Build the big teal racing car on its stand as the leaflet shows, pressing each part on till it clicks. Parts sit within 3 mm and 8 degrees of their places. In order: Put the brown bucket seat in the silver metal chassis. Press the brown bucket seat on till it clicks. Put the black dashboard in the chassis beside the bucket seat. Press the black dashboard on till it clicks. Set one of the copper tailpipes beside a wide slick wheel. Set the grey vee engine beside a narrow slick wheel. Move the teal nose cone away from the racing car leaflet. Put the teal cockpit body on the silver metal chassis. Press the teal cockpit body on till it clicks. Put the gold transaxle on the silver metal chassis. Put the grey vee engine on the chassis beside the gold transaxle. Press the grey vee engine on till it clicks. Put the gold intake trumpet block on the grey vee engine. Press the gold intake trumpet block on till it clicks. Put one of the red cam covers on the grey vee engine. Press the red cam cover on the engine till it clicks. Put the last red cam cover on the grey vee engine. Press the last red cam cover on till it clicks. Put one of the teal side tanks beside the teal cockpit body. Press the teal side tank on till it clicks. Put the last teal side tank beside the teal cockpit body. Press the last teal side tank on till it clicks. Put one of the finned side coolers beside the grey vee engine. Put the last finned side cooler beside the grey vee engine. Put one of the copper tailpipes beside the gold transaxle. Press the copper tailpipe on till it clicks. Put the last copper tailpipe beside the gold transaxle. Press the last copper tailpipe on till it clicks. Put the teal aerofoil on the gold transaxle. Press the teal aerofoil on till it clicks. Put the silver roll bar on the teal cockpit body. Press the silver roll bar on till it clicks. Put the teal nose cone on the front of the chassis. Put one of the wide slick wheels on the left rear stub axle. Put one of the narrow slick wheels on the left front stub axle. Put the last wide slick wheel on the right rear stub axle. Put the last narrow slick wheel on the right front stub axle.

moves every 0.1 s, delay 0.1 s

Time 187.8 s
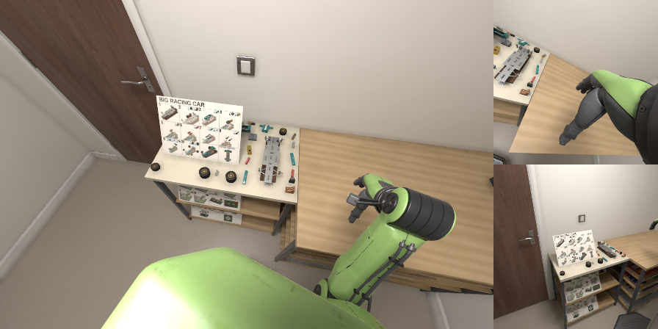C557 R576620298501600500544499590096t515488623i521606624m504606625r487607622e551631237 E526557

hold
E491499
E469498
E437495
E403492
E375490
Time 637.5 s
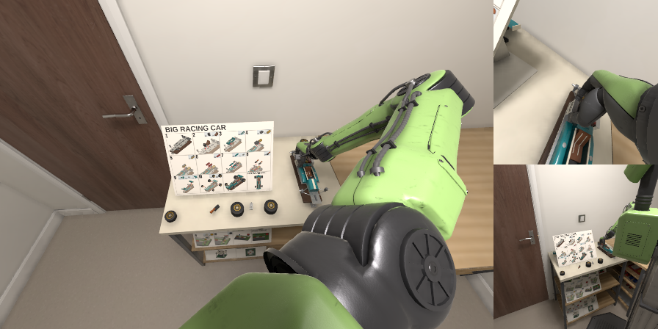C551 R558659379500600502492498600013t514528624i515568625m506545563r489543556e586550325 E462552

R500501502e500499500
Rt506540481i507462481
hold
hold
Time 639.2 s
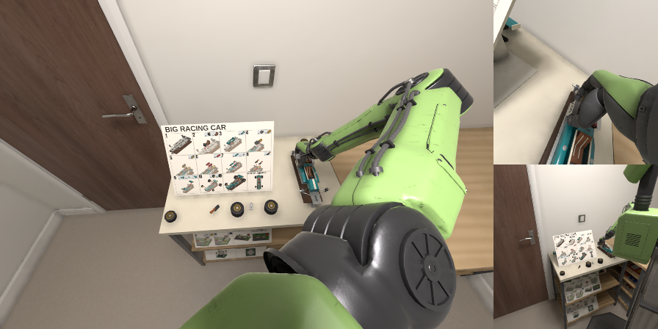C552 R558660379499600502492498600022t514521624i516572625m506544564r489543556e585549325 E462552

R501500500t501496500m500499509r501499505
Rt501497501m500500506r501499506
R500500499t501497501i500501501m500501504
Rr500499504
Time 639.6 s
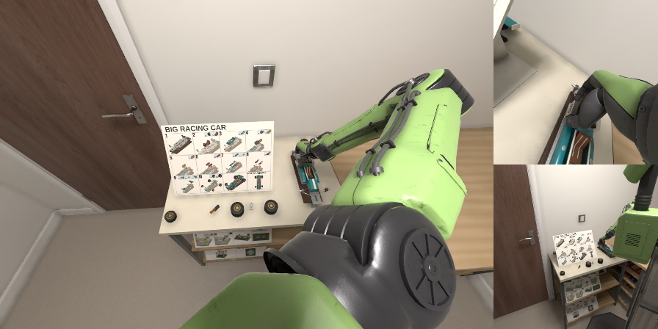C552 R558660379499600502492498600023t515520624i515573625m506543573r490541564e585549325 E462552

hold
R499500499m500500501
R499496499e500496500
R500490499e501490500
R500481499e502483499
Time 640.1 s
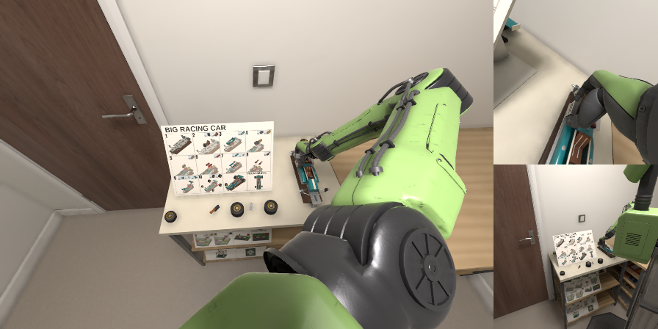C552 R558660379499600501492499600026t515518625i515574626m506544574r490540566e585549325 E462552

R500475499t500501500e503479497
R500470499e506479495
R500471500t500502500e504479496
R500472500e502478498
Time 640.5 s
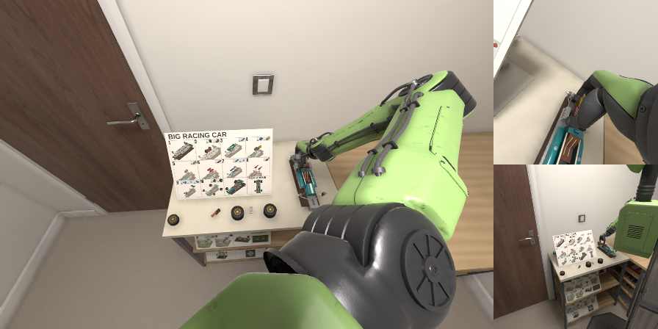C552 R558659379499600503492497600025t515519625i515574626m506544574r490540566e586550324 E462552

R501473499e500477500
R501473499e500477500
R501473499e500477500
R501472499e501477499
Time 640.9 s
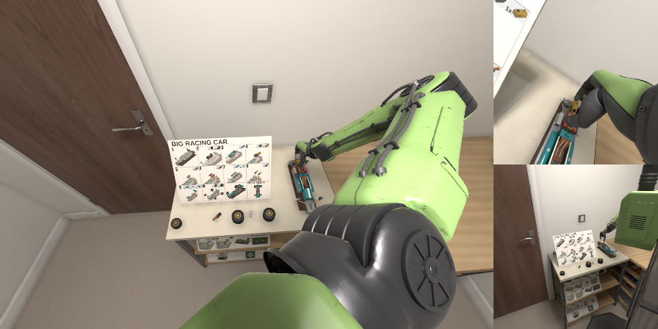C552 R558659380499600503492497600024t516520625i515574626m506544574r490540566e586550324 E462552

R500473498e500477500
R500477498e496476503
R501484498e494479505
Re496490504
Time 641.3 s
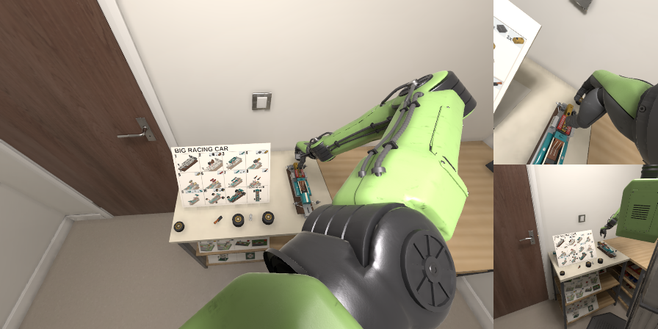C552 R558660379499600502492498600024t516520625i515574626m506544574r490540566e585549325 E462552

hold
hold
hold
hold
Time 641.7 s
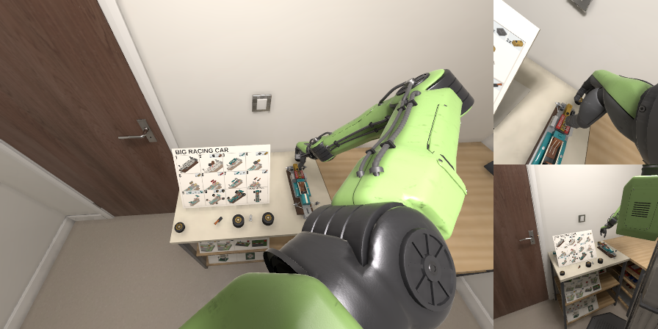C552 R558660379499600502492498600024t516520625i515574626m506544574r490540566e585549325 E462552

R492500493499496501500t500496500i500504500
R483501486497492501500t500490500i500510500
R474501479496487502500
R469500475496483503500
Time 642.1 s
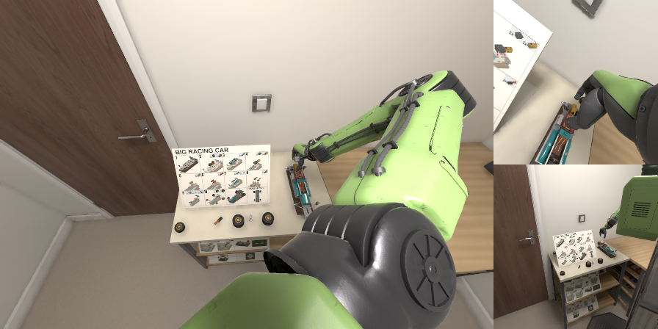C552 R552660374498600498482502598036t515512625i515582626m506544574r490540566e586550324 E462552

R466499473496481504500
R467497474497481504500
R468495477498481504500
R470493479499481503500
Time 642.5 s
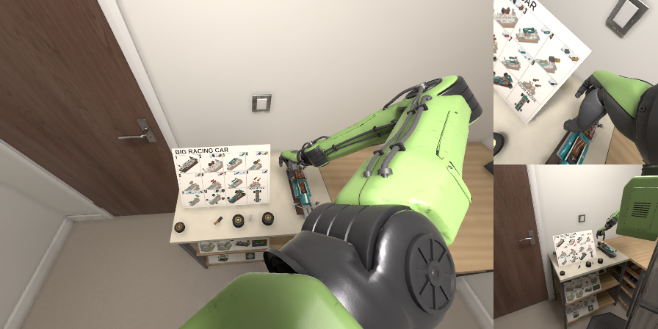C552 R538659363494600493456504589039t515510625i515584626m506544574r490540566e589551322 E462552

R473492481499481502500
R475491483500481502500
R477491486501481502500
R479491487501481501500
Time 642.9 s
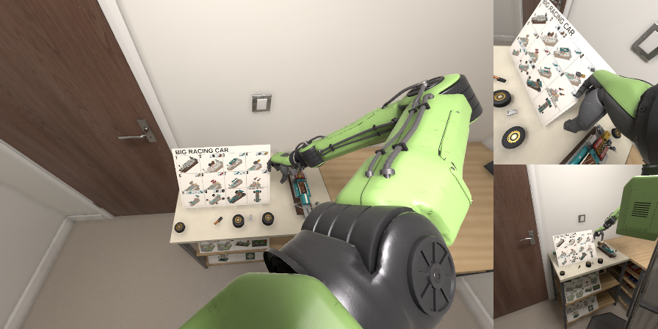C552 R528655356494599491433502574039t515510625i515584626m506544574r490540566e588550322 E462552

R481491488501480500500
R483491489501480500500
R484491489502481500500
R486491489502481500500
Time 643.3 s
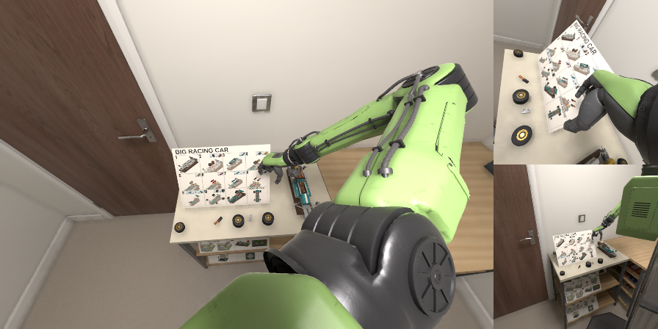C552 R520652351497600492415501552039t515510625i515584626m506544574r490540566e584546325 E462552

R487491490502481500500
R488492490502481499500
R488492490502481499500
R488492490502481500500
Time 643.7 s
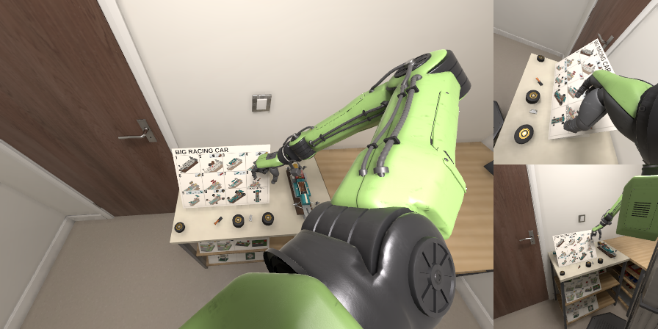C552 R515649347499600495404501527039t515510625i515584626m506544574r490540566e579542329 E462552

R489492490501481500500
R490492489501481500500
R491493489501480500500
R491493489501480500500
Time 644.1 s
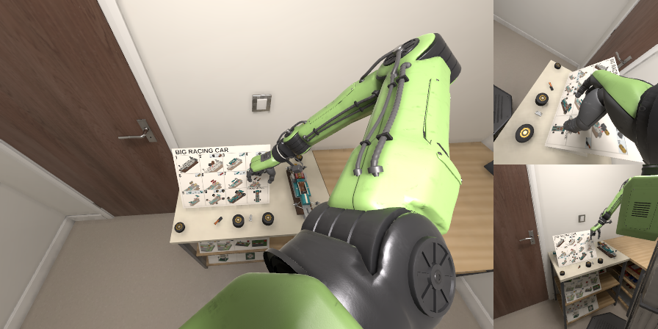C552 R511645343501600497400501499039t515510625i515584626m506544574r490540566e573537332 E462552

R492493489501481500500
R493492489501481500500
R494492489501481500500
R494492489501481501500
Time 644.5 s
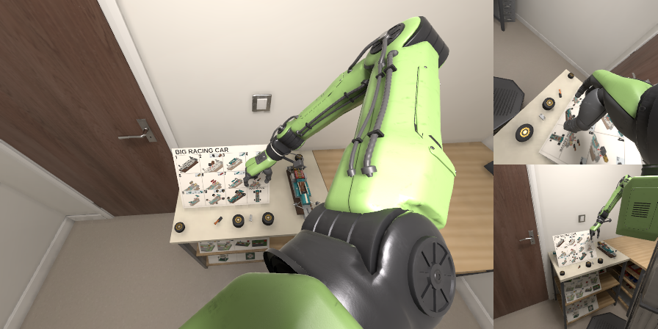C552 R508642338501600499404501471039t515510625i515584626m506544574r490540566e565532335 E462552

R494494489501484501500
R496495491500487500500
R497496493500490500500
R498497496500492501500
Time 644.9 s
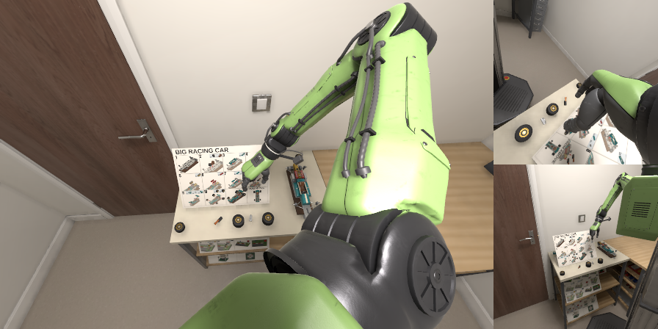C552 R506640335500600500412501453039t515510625i515584626m506544574r490540566e560529337 E462552

hold
R500499499
hold
hold
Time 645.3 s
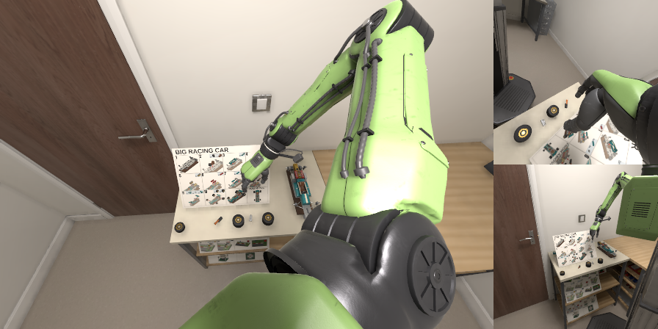C552 R506639334500600500414500449039t515510625i515584626m506544574r490540566e559529337 E462552

hold
B500500509
B500500525
B500500543
B500500557
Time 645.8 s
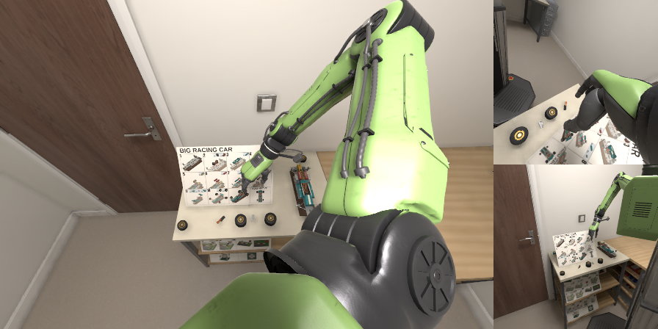C552 R506639334499600500414499450039t515510625i515584626m506544574r490540566e559529337 E462552

R497499500500499499500 B500500566
R498499500 B500500569
B500500567
B500500560
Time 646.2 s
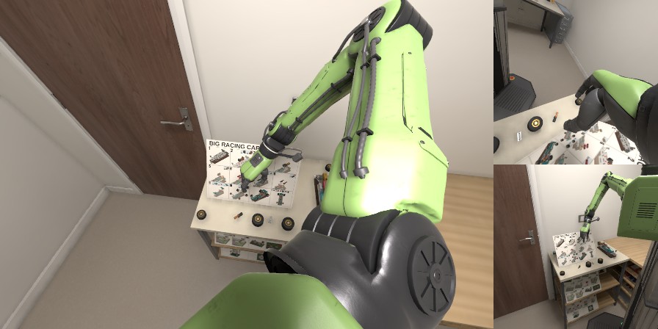C552 R506639334500600500414500449039t515510625i515584626m506544574r490540566e559528337 E462552

B500500547
B500500531
B500500514
R502501500
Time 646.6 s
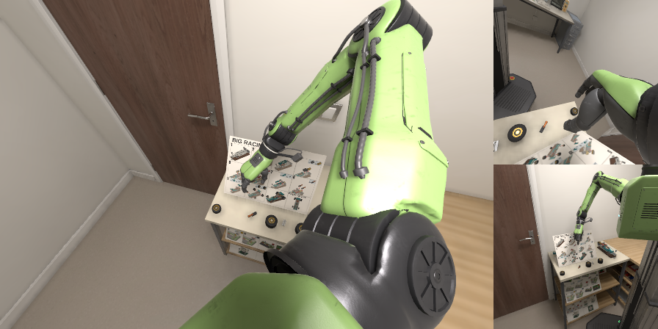C552 R506639334500600500414500449039t515510625i515584626m506544574r490540566e559528337 E462552

hold
R501500500500501500500
hold
hold
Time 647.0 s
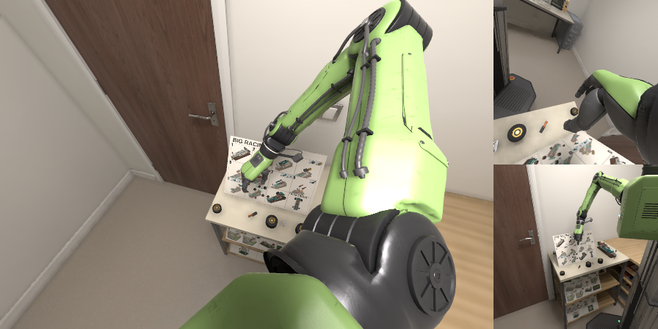C552 R506640334500600500414500450039t515510625i515584626m506544574r490540566e559529337 E462552

hold
hold
R500500500
R500503500
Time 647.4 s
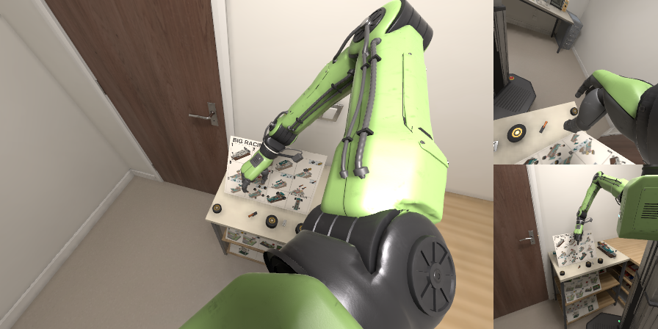C552 R506639334500600500414500450039t515510625i515584626m506544574r490540566e559529337 E462552

R500508500e500508500
R500514500e500514500
R499519500e500519500
R499524500e500523500
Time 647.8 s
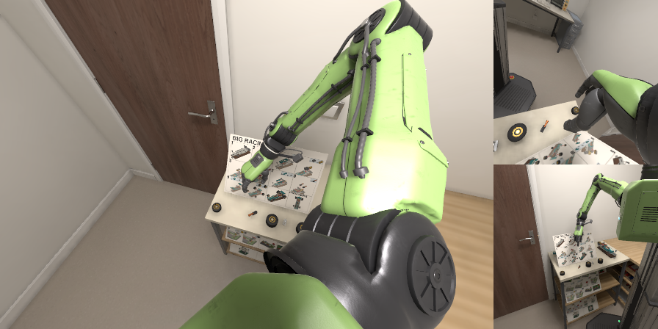C552 R506640334500600500414500450039t515510625i515584626m506544574r490540566e559529337 E462552

R499528500e500525500
R499529500e500525501
R498528500e500524500
R498525501e500523500
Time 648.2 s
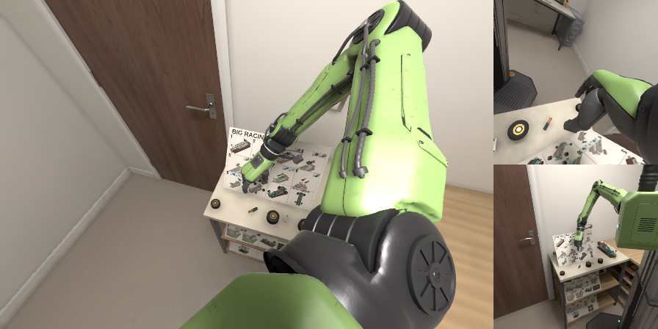C552 R507641334501600501414501450039t515510625i515584626m506544574r490540566e559529337 E462552

R498524501e500523500
R498525501e500523500
R498526500e500523500
R498525500e500523500
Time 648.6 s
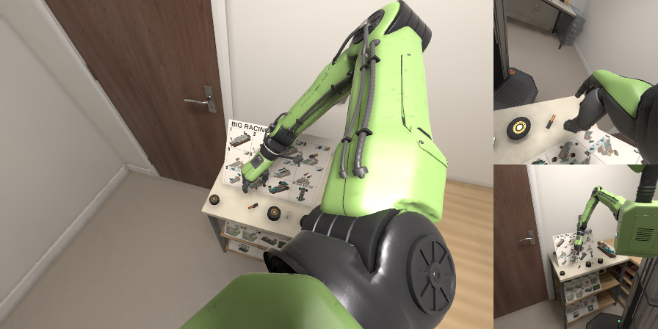C552 R507641334501600501414501450039t515510625i515584626m506544574r490540566e559529337 E462552

R498525500e500523500
R498524501e500523500
R498525501e500523500
R498525501e500523500
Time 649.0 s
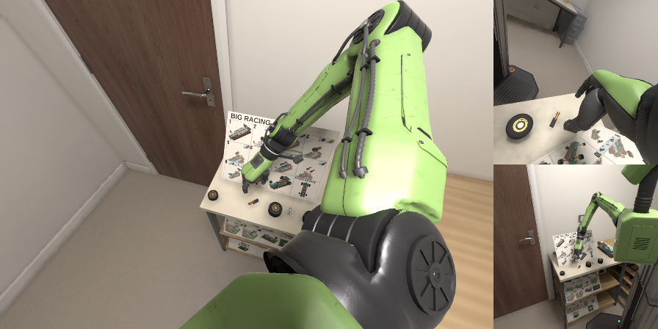C552 R507641334501600501414501450039t515510625i515584626m506544574r490540566e559529337 E462552

R498525500e500523500
R498525500e500523500
R498524500e500523500
R498520501e500521500
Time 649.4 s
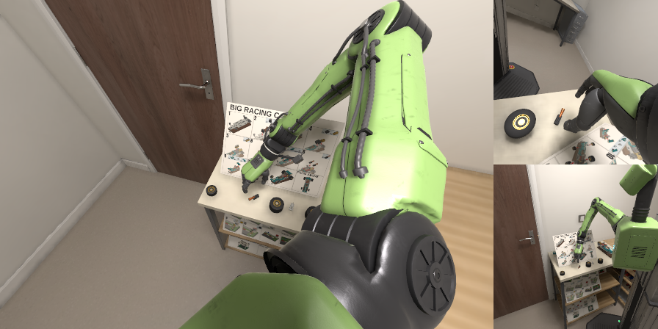C552 R507640334501600501414501450039t515510625i515584626m506544574r490540566e559529337 E462552

R498513501e500516500
R499507500e500508500
hold
hold
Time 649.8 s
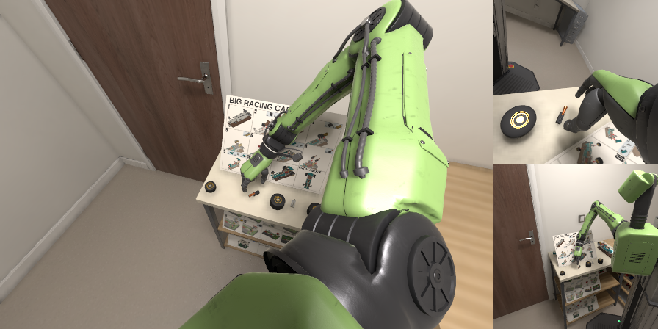C552 R506639334500600500414500450039t515510625i515584626m506544574r490540566e559528337 E462552

hold
hold
R501501500
R502502500
hold
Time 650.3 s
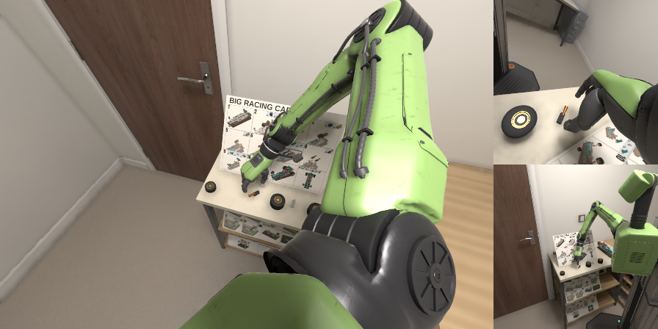C552 R507640334500600500414500450039t515510625i515584626m506544574r490540566e559529337 E462552

hold
hold
R500502499500501500500
R500509499e502510500
R500518500e501518500
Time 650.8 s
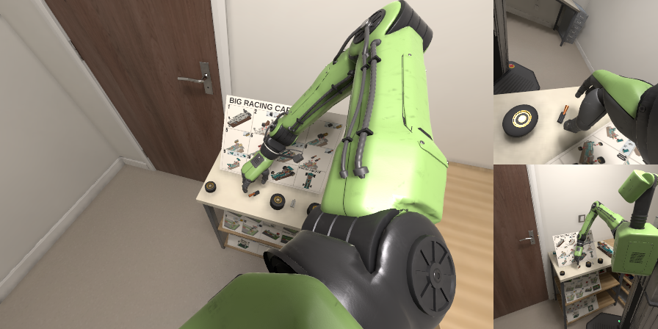C552 R507640334500600500413500450039t515510625i515584626m506544574r490540566e560530337 E462552

R500524501e500523500
R499525501e500524500
R499522500e500523500
R499516499e500517500
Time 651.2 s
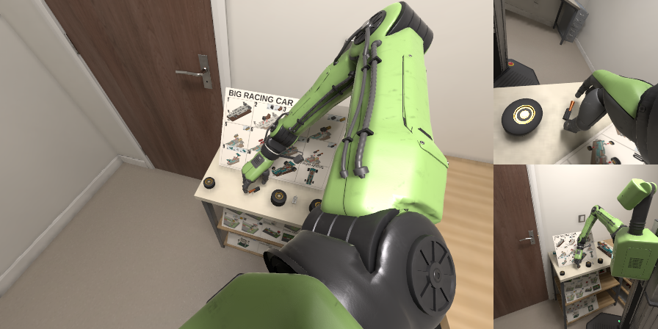C552 R507640334500600500413500450039t515510625i515584626m506544574r490540566e559531337 E462552

hold
R500501500
hold
hold
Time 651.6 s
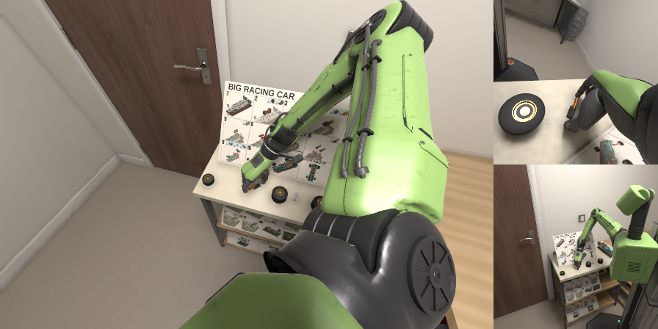C552 R507640334500600500413500450039t515510625i515584626m506544574r490540566e559529337 E462552

Rt500502500
Rt500506500i500496500
hold
Ri500496500
Rt500503500i500495500
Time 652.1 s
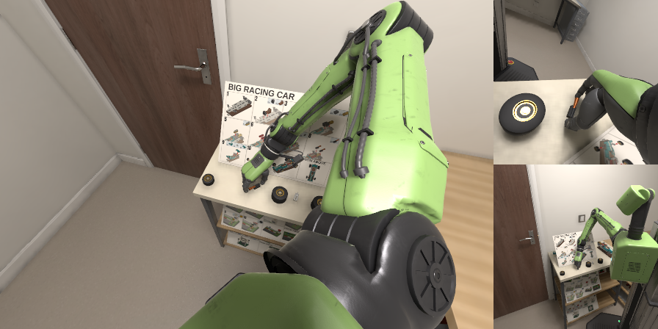C552 R507640334500600500413500450031t515515625i515580626m506544574r490540566e559529337 E462552

Rt500503500i500495500
Rt500504500i500495500
Rt500504500i500494500
Rt500504499i500495499
Rt500511498i501488498m500500497r500500498
Rt501519496i502481496r500500497
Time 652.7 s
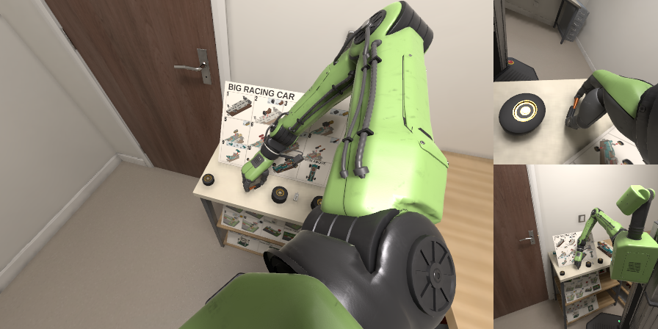C552 R507640334500600500413500450027t515517625i515575626m506544574r490540566e559529337 E462552

Rt501521495i502480495m500500497
Rt502522495i503479495m500500497r500500497
Rm500500497r500500497
Ri502479495m500500497
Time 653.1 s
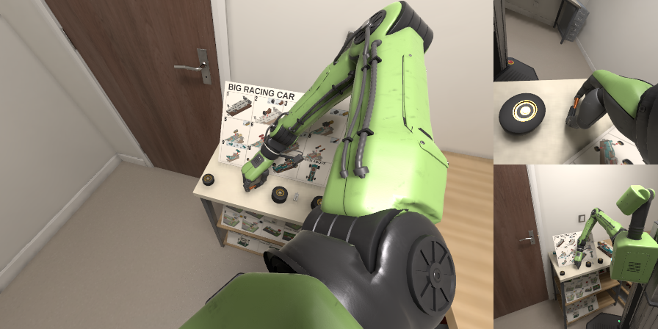C552 R507640334500600500413500450024t515519624i516574626m507544570r490540562e559529337 E462552

Rm500500497r500500497
R500499500
R500496500m500500497r500501497e500496500
R500491500e500491500
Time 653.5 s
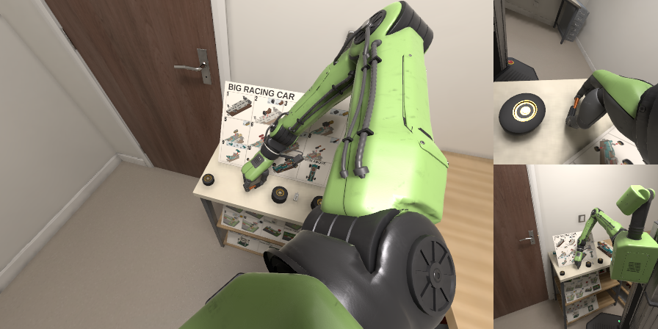C552 R507640334500600500413500450024t515519624i514574625m507544567r490540559e559529337 E462552

R500485499m500500497e500486500
R500481499m500501498r500501499e500482500
R500478500e500479500
R500474500e500477500
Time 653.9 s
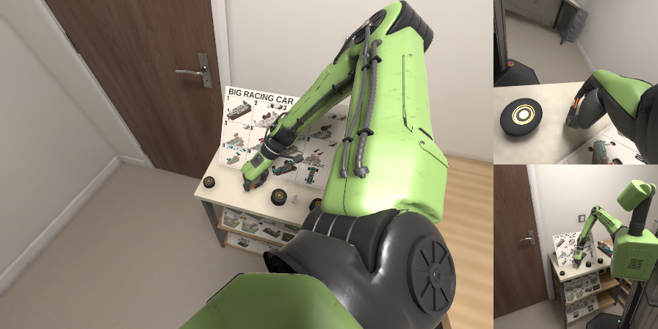C552 R507640334500600500413500450025t515519624i514574625m507544563r490542557e559528337 E462552

R501471500e500475499
R501472500e500476500
R502473499e500477500
R502475499e500477500
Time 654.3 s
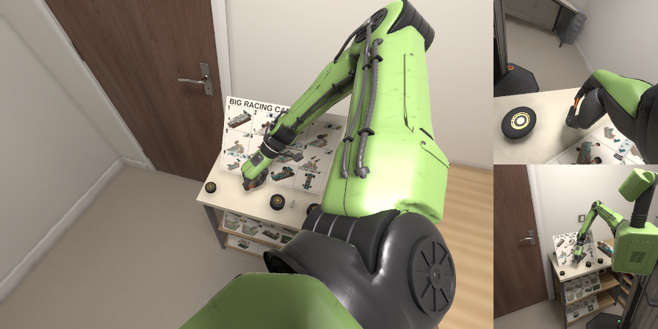C552 R506639334500600499413499450025t515519624i514574625m507545563r490542556e559527337 E462552

R502476499e500477500
R502474499t500521496r500501499e500477500
R502473499e500477500
R502474499e500477500
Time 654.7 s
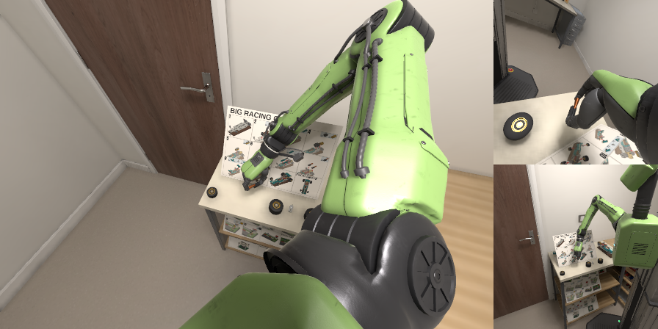C552 R506639334500600499413499450025t515519624i514573625m507545563r490543556e559527337 E462552

R502475499e500477500
R502474499e500477500
R502474499e500477500
R502475499e500477500
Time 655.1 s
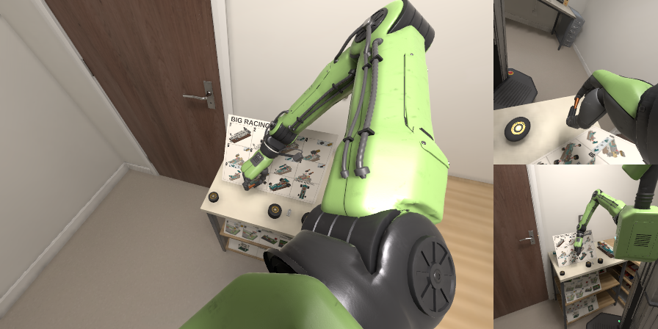C552 R506639334500600499413499450025t514519624i514573625m507545563r490543555e559527337 E462552

R502475499e500477500
R502474499e500477500
R502475499e500477500
R502475499e500477500
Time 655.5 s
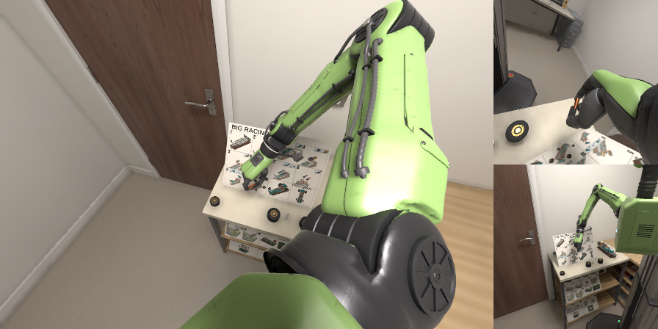C552 R506639334500600499413499450025t514519624i514573625m507545563r490543555e559527337 E462552

R502474499e500477500
R502474499e500477500
R502474499e500477500
R502474499e500477500
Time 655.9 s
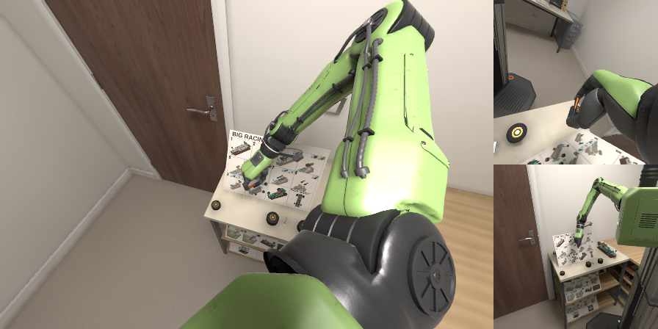C552 R506639334500600499413499450025t514519624i514573625m507545563r490543555e559528337 E462552

R502476499e500477500
R502480499e500479500
R502485499e500484500
R501491499
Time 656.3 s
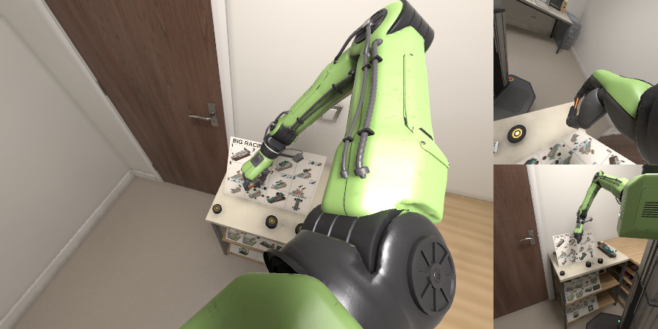C552 R507640334500600500413500450025t514519624i514573625m507545563r490543555e560529337 E462552

R499496500t502521495
hold
hold
hold
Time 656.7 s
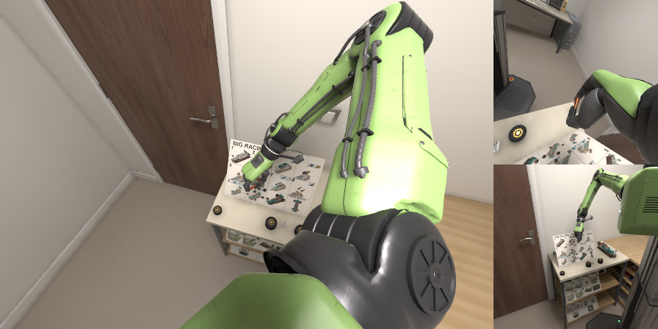C552 R507640334500600500413500450025t514519624i514574625m507545563r490543555e559529337 E462552

hold
hold
R500500500 B500500490
B500500474
B500500456
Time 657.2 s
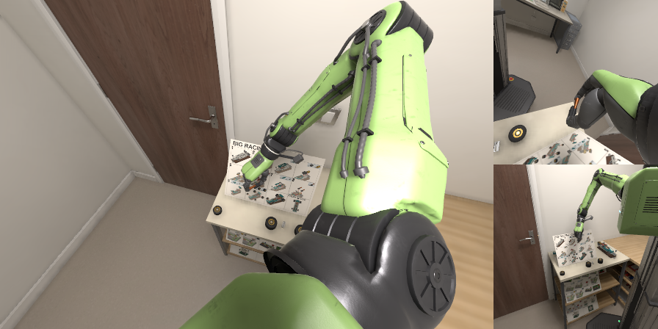C552 R507640334500600500413500450025t514519624i514574625m507545563r490543555e561529336 E462552

B500500448
R502500500 B500500450
B500500463
B500500482
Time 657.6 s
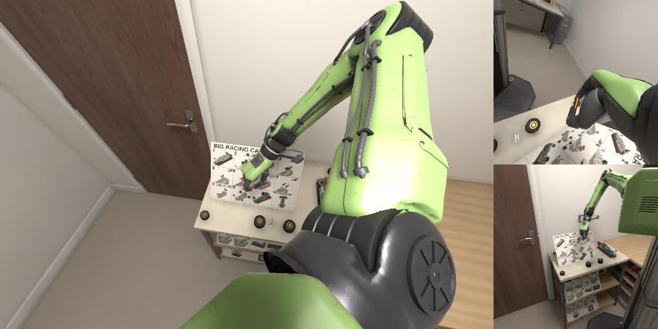C552 R507640334500600500413500450025t514519624i514574625m507545563r490543555e560530336 E462552

R497499499
hold
hold
hold
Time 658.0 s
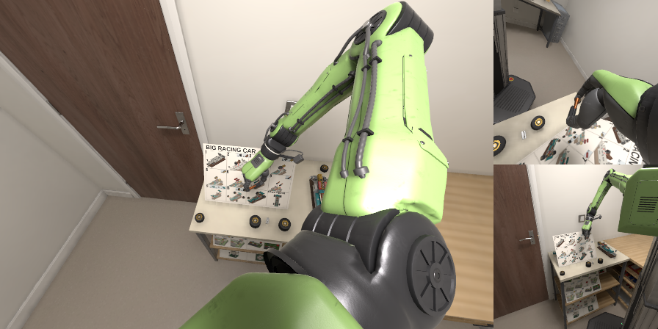C552 R507640334500600500413500450025t514519624i514574625m507545563r490543555e560529337 E462552

R501500500
hold
hold
hold
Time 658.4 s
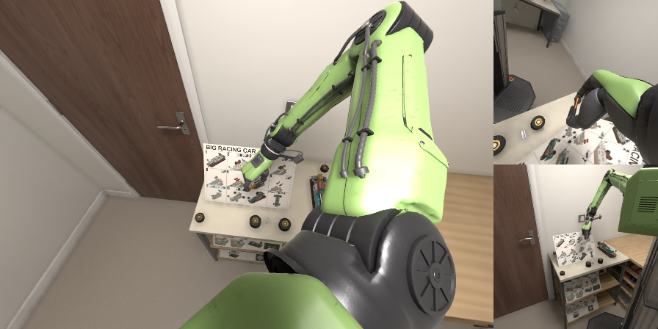C552 R507640334500600500413500450025t514519624i514574625m507545563r490543555e559529337 E462552

R500500511502504499500
R501499523504508499500
R503497537506512498500
R504496545507515498500
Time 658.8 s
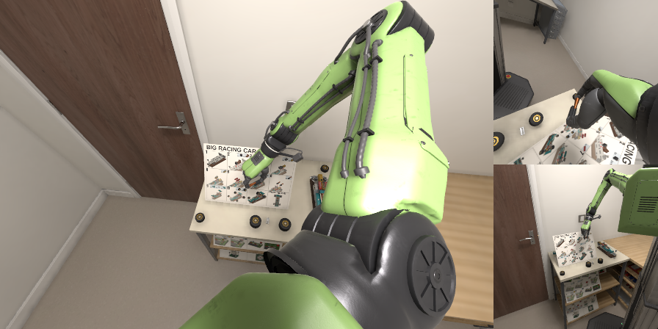C552 R507640340502600504410503457025t514519624i514574625m507545563r490543555e560529336 E462552

R504494549508517498500
R505492549508518499500
R507490548508518499500
R509489546508518500500
